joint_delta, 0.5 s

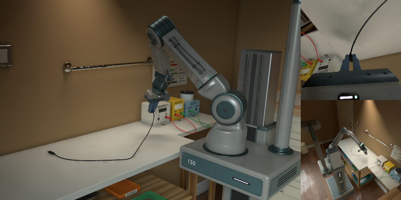R joints 70 45 -52 109 77 35 -67, -116 -549 907, -10 -41 -91, 97 -23 0, 10. Torso joints 512. Base. Camera 1091 595 1341, -70 -67 -22, -70 72 3

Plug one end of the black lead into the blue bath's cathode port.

R730584532308476646365490 B500500500
